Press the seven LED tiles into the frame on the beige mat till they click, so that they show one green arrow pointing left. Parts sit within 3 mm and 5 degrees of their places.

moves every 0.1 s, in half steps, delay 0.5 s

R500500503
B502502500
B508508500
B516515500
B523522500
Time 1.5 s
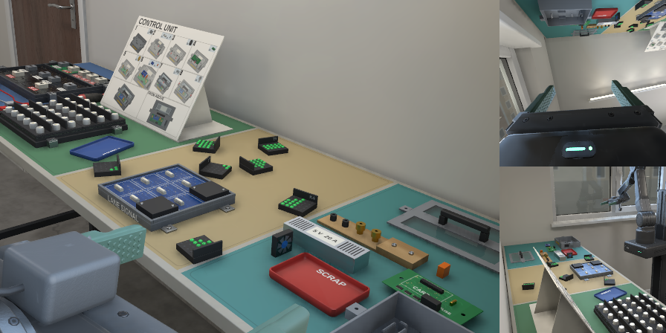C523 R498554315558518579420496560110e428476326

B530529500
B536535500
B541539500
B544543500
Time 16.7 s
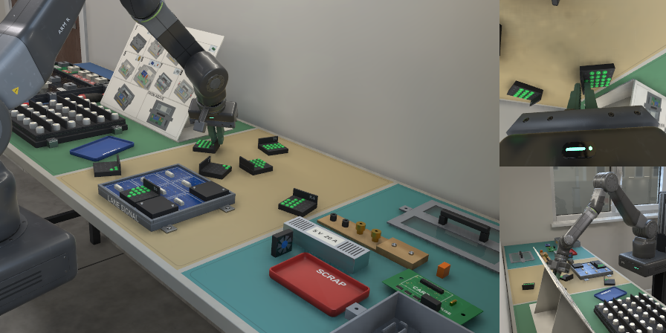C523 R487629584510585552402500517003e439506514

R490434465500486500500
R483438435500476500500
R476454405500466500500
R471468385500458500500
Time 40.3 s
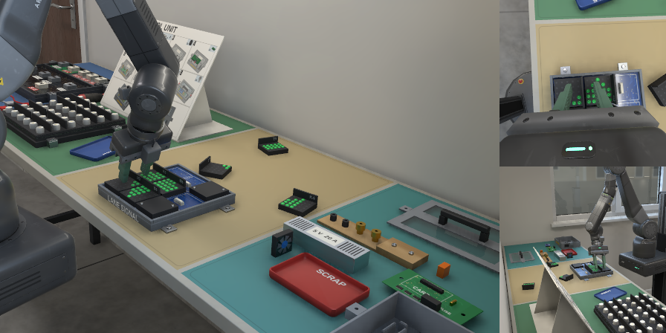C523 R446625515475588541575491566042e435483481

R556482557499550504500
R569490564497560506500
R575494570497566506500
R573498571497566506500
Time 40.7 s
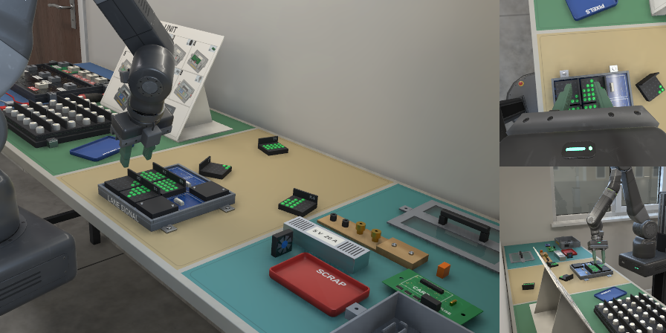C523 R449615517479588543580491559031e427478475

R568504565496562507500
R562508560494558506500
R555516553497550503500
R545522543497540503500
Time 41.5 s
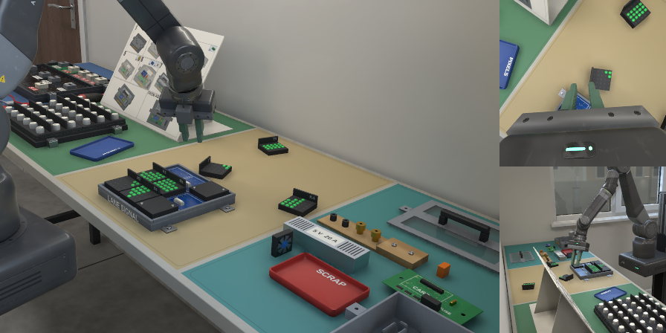C523 R478614545510590543597500477022e429484489

R499508499500500500500
hold
hold
R499512499
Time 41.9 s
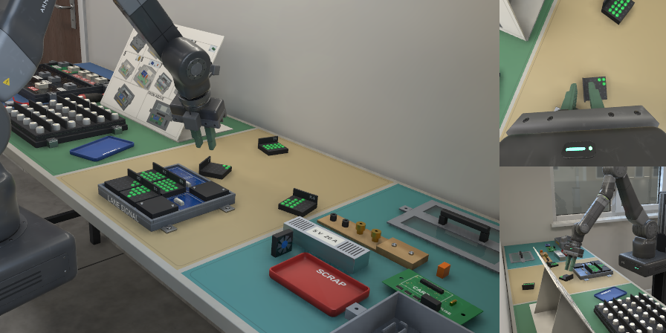C523 R482621549515590540594500465022e433489496

R499526499
R500530497
R499526496500500500478
R499518499
R499510499
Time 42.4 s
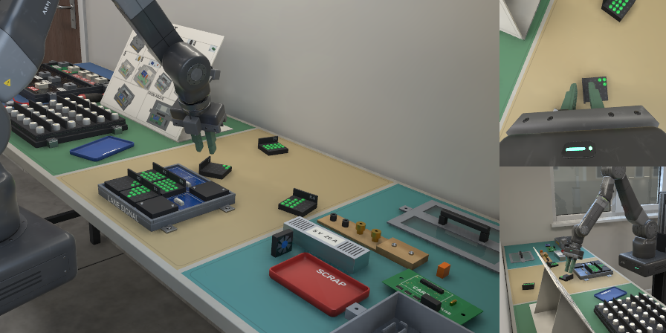C523 R482622549515590540594500465022e434490497

hold
hold
hold
hold
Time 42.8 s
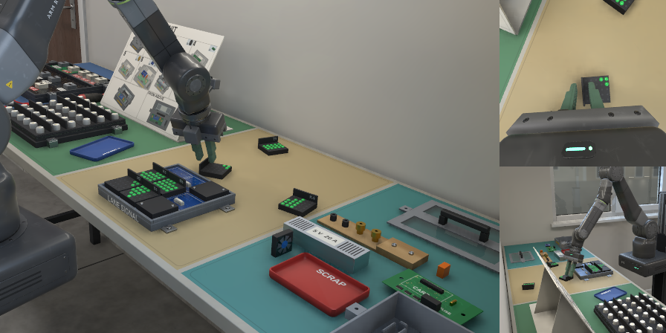C523 R482629548515591540594500465022e436494501

R499484499
R499468499500502500500
R496452496500510500500
R496442493500518500500
R496450490500526500500
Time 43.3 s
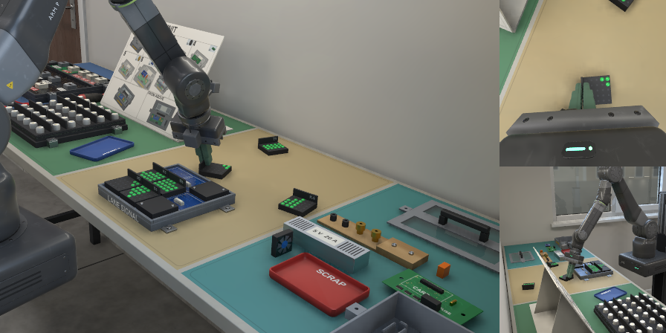C523 R482630548515590540594500465003e437494501

R494466489500534500500
R493478490500534500500
R493484490501532499500
R494486491501532499500
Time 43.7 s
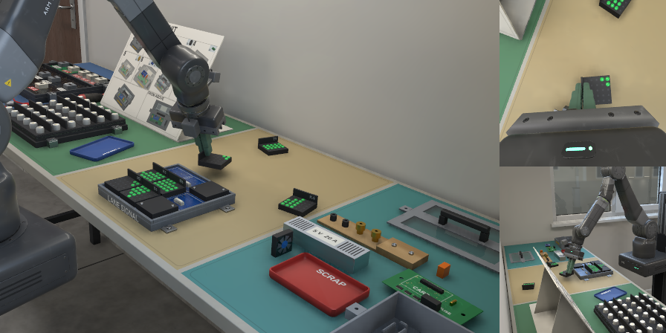C523 R482620548518591538591500458003e431488496

R493488490500534500500
R494490489500536500500
R493490487503542500500
R490490484503554500500
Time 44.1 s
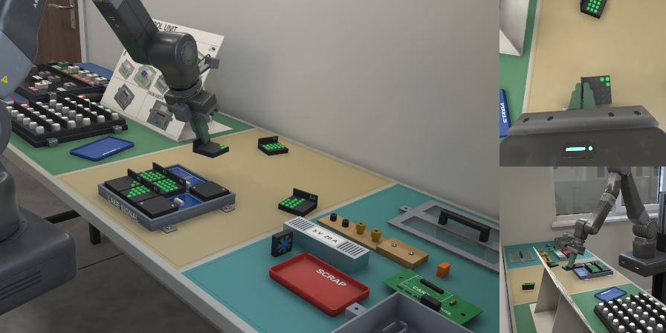C523 R481615546527591533578500437003e425485493

R489490480500564500500
R489492477500572500500
R487492479501576499500
R486496477500578500500
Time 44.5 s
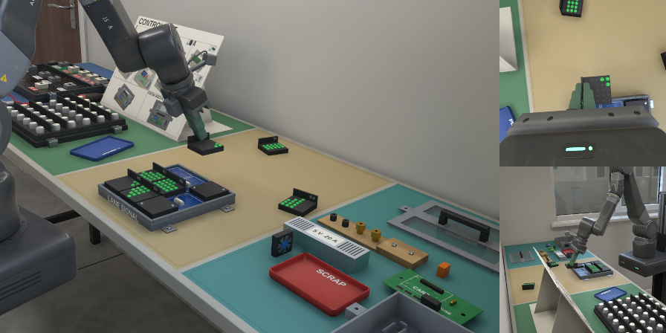C523 R479613544535591524558500418003e423484493

R487498476500578500500
R487500476500578500500
R486502477500576500500
R487508479500570500500
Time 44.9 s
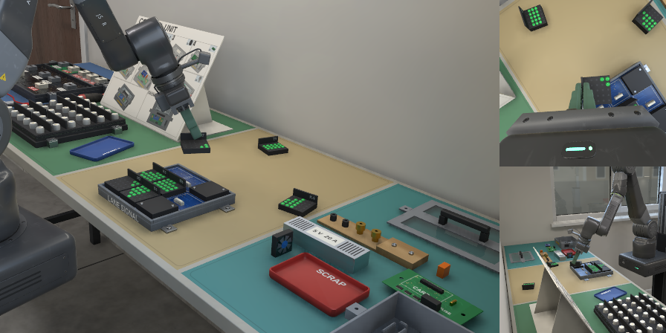C523 R477611539543590504509500400003e419484495

R489514480500560500500
R493518487500542500500
R497520492500522500500
R499516496
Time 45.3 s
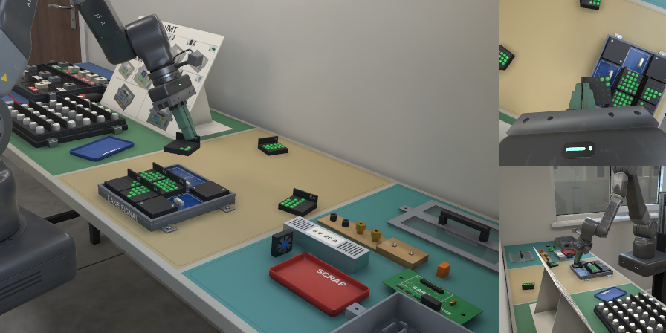C523 R474611535538590480451501413003e418487500

R499510496
R499504499
hold
hold
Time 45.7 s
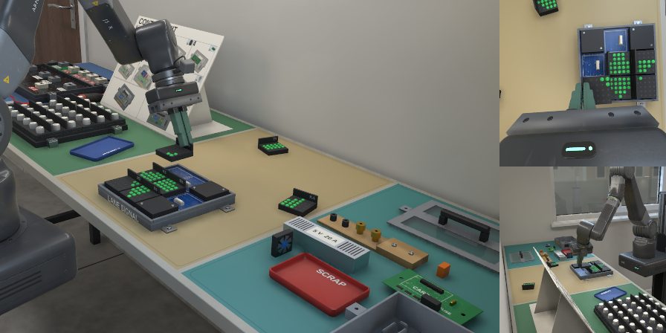C523 R472615532529590468426500433003e420490505

hold
hold
hold
R501498496
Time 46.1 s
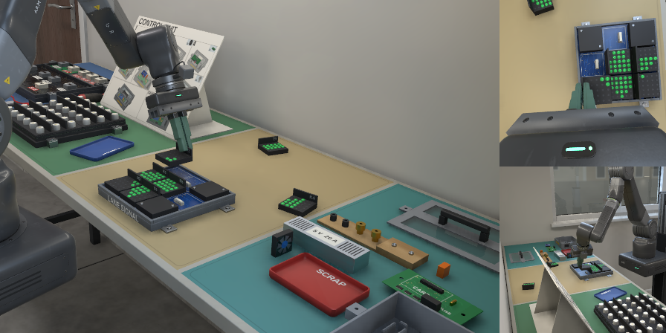C523 R472617532529590468425501433003e421491506

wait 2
R499500499500502500500
hold
R499500499
R499508499
R499518499
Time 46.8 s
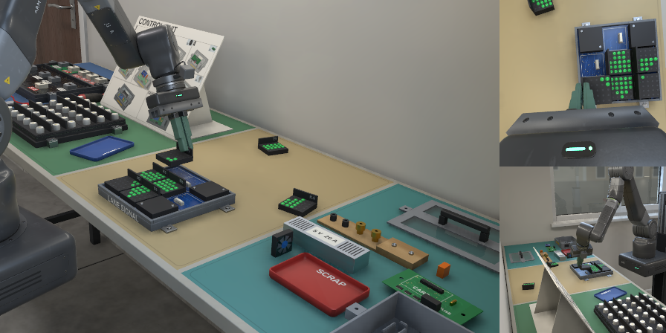C523 R473616532529590468425501433003e421491506

R499524499501500501500
R499524499
R499520499
R499516499
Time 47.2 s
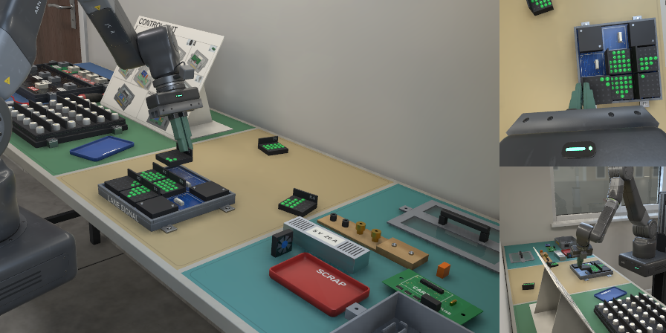C523 R472617532529590468425500434003e421492507

R500512497
R501508499
R499504499
R499500499
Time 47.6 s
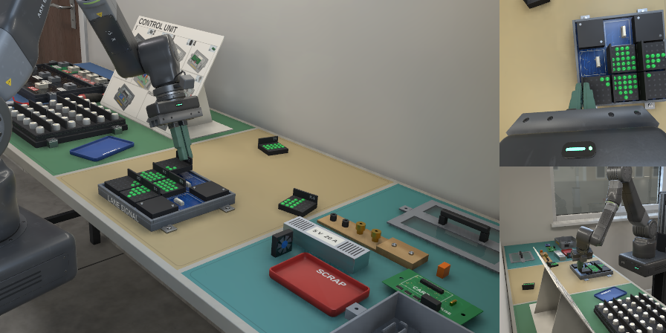C523 R472623532528591468425500434003e423494510

R499500499500500500500
hold
R499500499500500500539
hold
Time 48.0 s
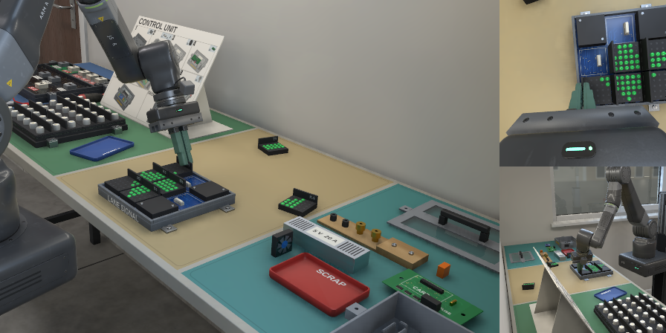C523 R472625532528591468425500434003e423496511

hold
hold
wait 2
R501498499501500499500
R501496499509500492500
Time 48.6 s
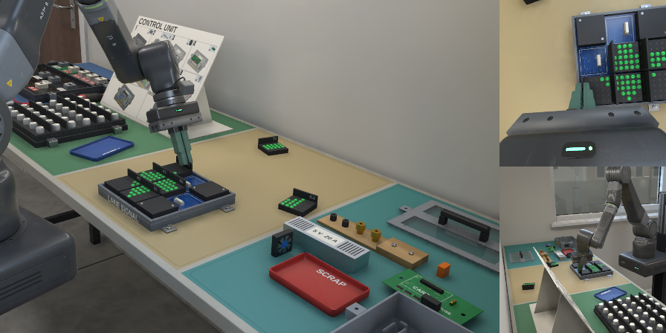C523 R472625532528590468425500434013e423496511

R501496499513500484500
R501506499511500489500
R503518497
R503524497
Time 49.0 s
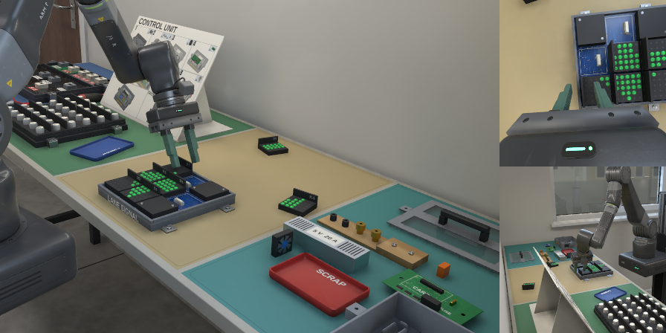C523 R472625532528591468425501434042e423496511

R504528496
R504528496
hold
hold
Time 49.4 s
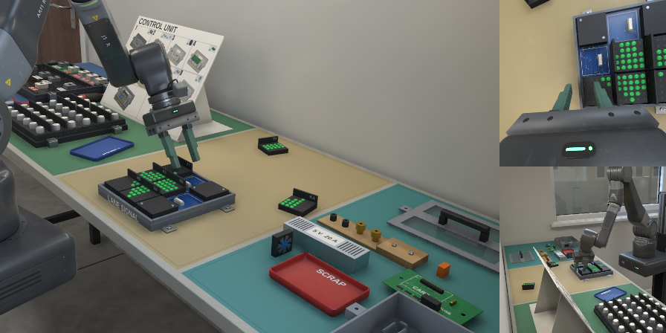C523 R473625532535590475425511434042e422494510

R503498497
R501470499
R504450504501496496500
R510446513500490497480
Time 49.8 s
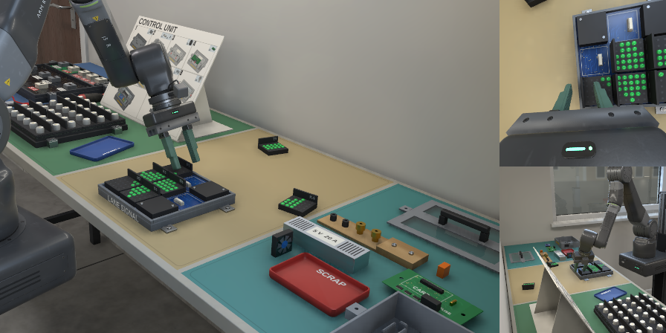C523 R473625532534590474425509434041e423495510

R530458535496476499500
R549472558493462496500
R563482578492452494500
R572488589492444494500
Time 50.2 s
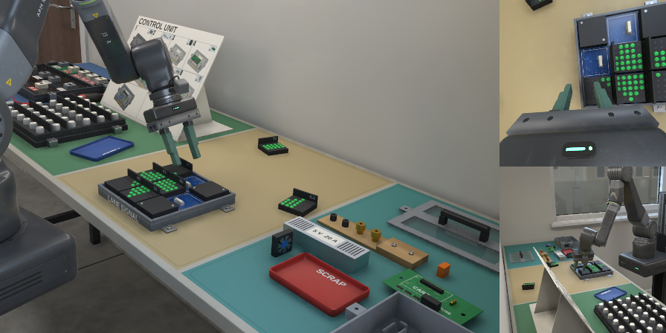C523 R473620532535590474426510434042e421492507

R577492595492438494500
R577496595492438494500
R577498595494438494500
R576500596496438496500
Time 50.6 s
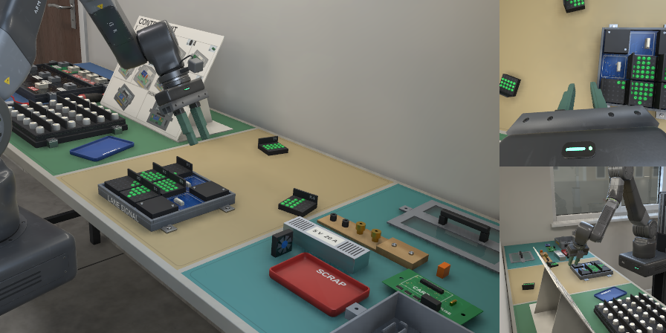C523 R483613544543588480446508416022e422493507

R576504594496438496500
R573508591499440496500
R566514581500448497500
R555520567500456497500
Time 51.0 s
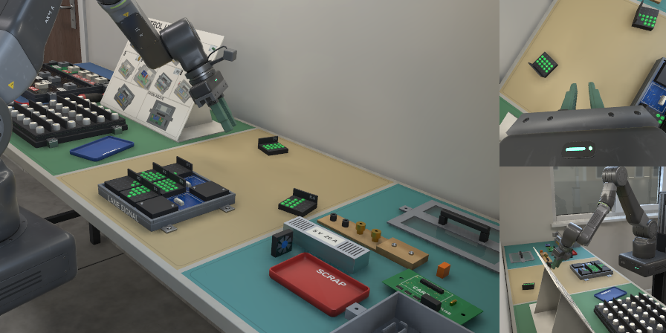C523 R500612566552586497490503401022e429500513

R535528541501472499500
R517530520501486499500
R504524507501494499500
R499516501
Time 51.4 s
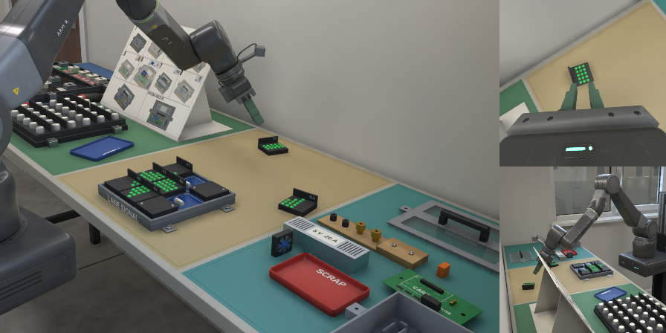C523 R516614585550585517533500405022e438511519

R499508499
hold
hold
hold
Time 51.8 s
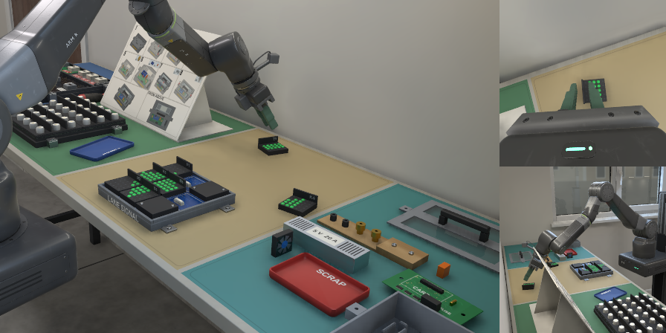C523 R521621592548584525546500411022e443518522

R499512499
R499526499
R500532497
R500526497501500499478
R499518499
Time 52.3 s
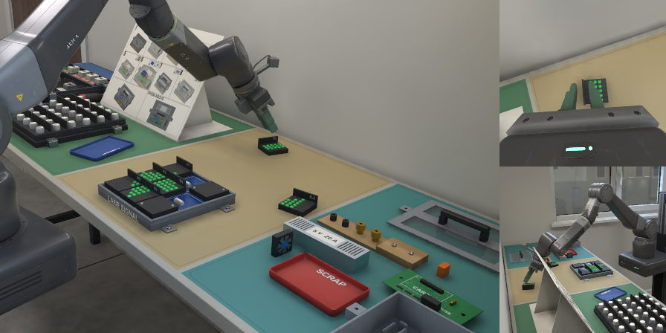C523 R521622592548584525546500411022e443518522

R499508499
R499502499
hold
hold
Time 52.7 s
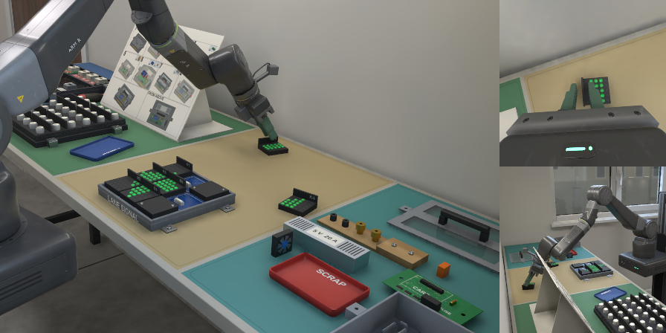C523 R521628592549584525546500411022e444522524

R497486497
R497468494
R493448482500506500500
R483440463499514501500
R472442435500526500500
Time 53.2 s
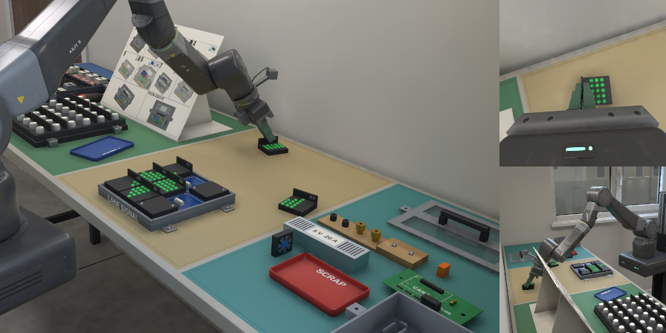C523 R521629592549584525546500411003e444523524

R461454407500538500500
R454468391500544500500
R451478385500548500500
R450486381500548500500
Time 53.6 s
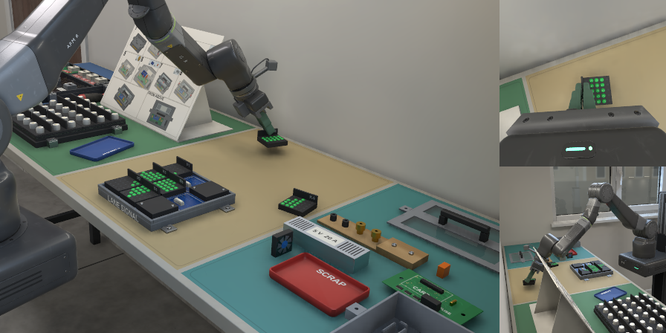C523 R520620588550584523542500409003e442515521

R448490380499550501500
R448492380499550501500
R448494380499550501500
R448496380500550500500
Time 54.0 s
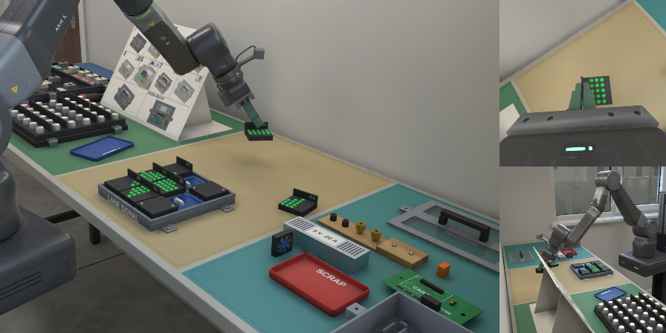C523 R510612565554584507511501401003e435501511

R448498377499550499500
R448502377497550500500
R450504381499550501500
R452510390499546501500
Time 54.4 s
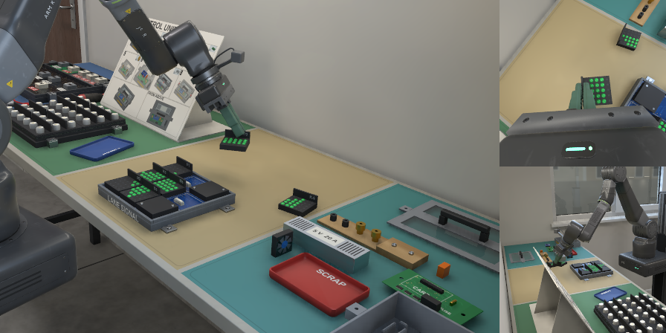C523 R499610539553584487474501403003e429492503

R458514404499540501500
R472518435500526500500
R485520467500514500500
R493518487
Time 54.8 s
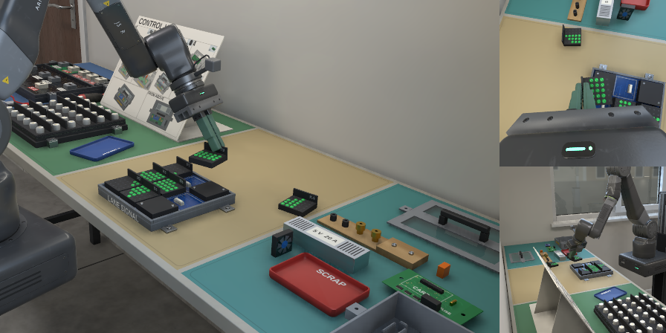C523 R488611513545584468441501419003e426486495

R497512494
R499506499
hold
hold
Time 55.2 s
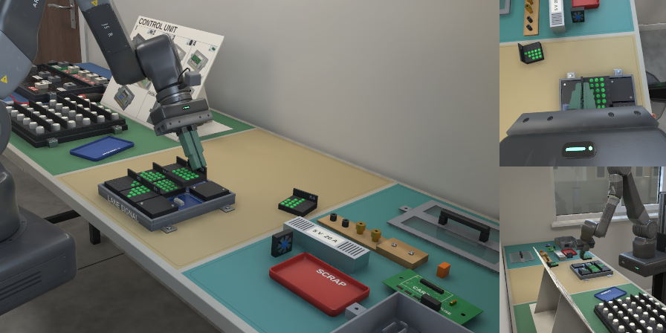C523 R481614499537584459425500434003e427486494

hold
R499508499
R499520499
R499526499
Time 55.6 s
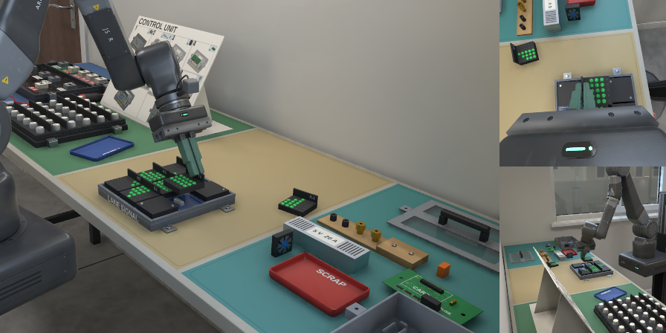C523 R481616498536584459425500434003e428487495

R500524500
R499520499
R500516497
R500512497
R499508499
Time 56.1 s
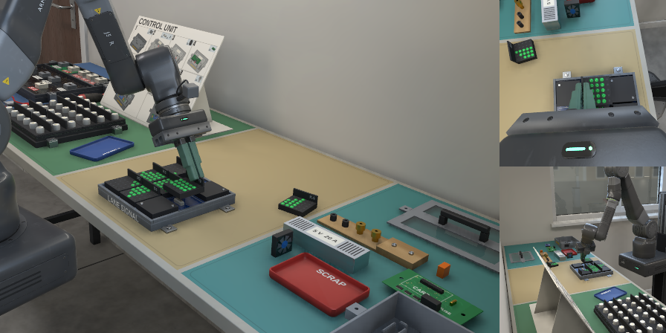C523 R481620498536584459425500434003e430489498

hold
hold
R499500499500502500539
hold
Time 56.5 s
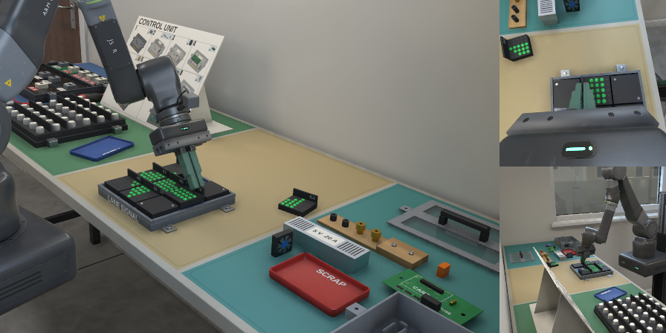C523 R481624498536584459425500434003e432491500

R499500499501500501500
hold
hold
hold
R500498500500500497500
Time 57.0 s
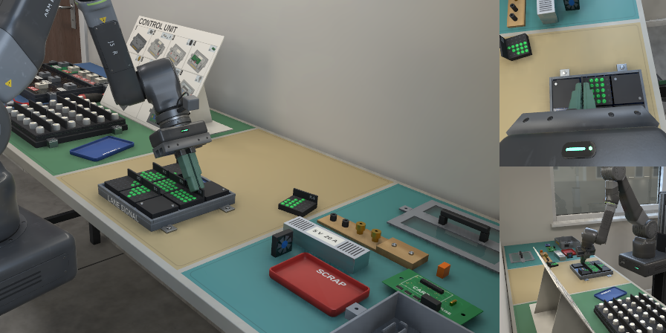C523 R481624498536583458424500434007e433492501

R500496500507500490500
R500498500513500484500
R500506497511500489500
R501516496
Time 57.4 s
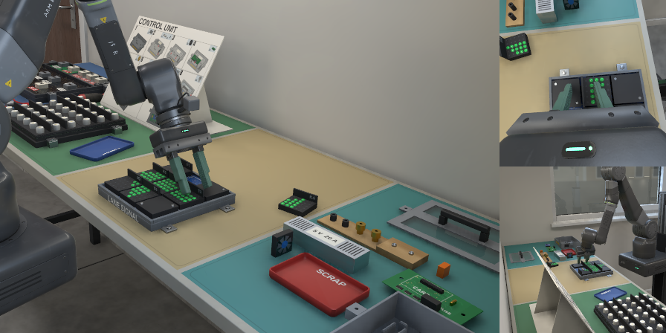C523 R481625498536584459425500434042e433492500

R503520497
R503522497
R504522496
hold
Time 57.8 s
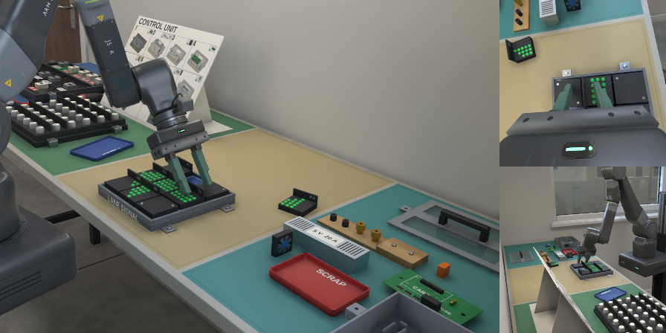C523 R481625498542583464425510435042e433491499

R504522496
hold
R504518496
R503494497
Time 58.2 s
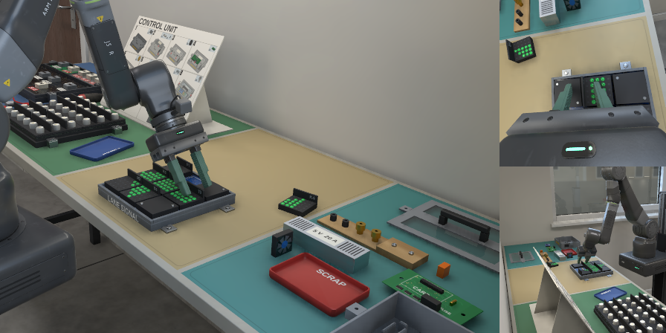C523 R481625498542583464425509434041e433491500

R501468499
R504450499
R511450503501498499480
R537462506499494501500
R562472509499492504500
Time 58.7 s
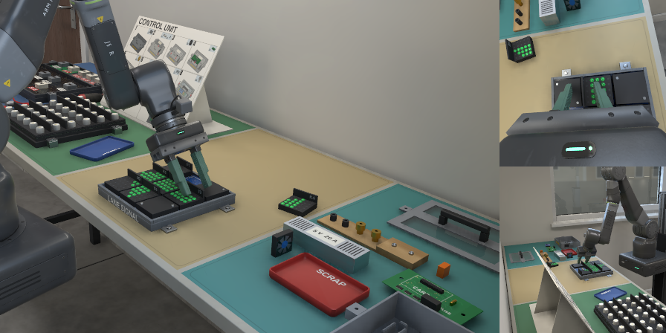C523 R481625498542583463425509434041e432491499

R588482512499492504500
R605488515497488503500
R614494516496486504500
R617498516497486506500
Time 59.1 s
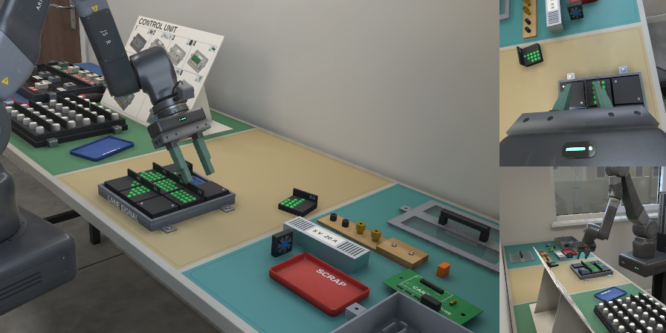C523 R484616499543583465426510434042e429486492

R614504516499488504500
R607508515497488503500
R592516513497488503500
R572522510499492504500
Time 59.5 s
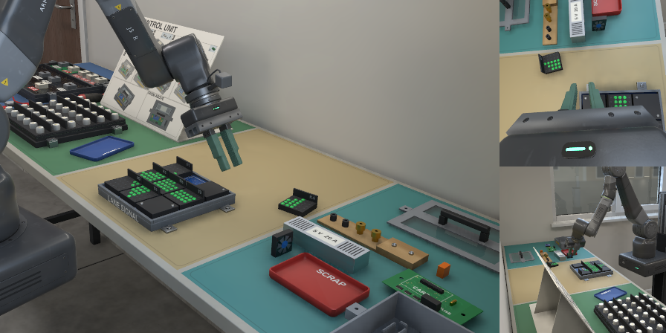C523 R504612502542584466431506428022e439489491

R542528506499496501500
R518530504500496500500
R504526501
R500516500
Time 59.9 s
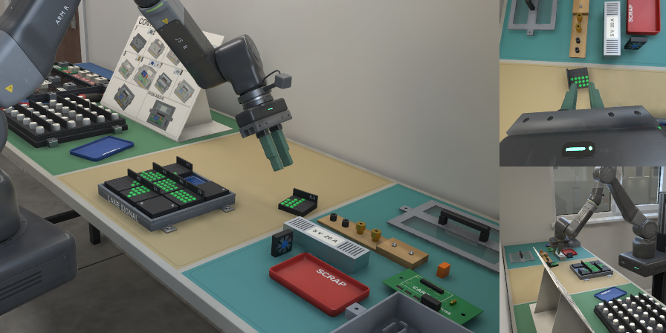C523 R529614505541585469438501422022e452498493

R497508500
hold
hold
hold
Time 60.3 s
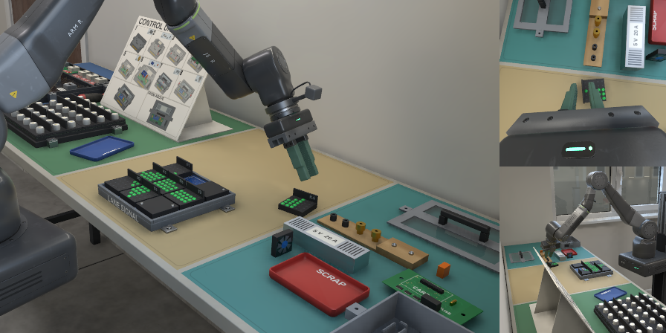C523 R538620506541586470441500420022e458504495

hold
hold
hold
R497498500
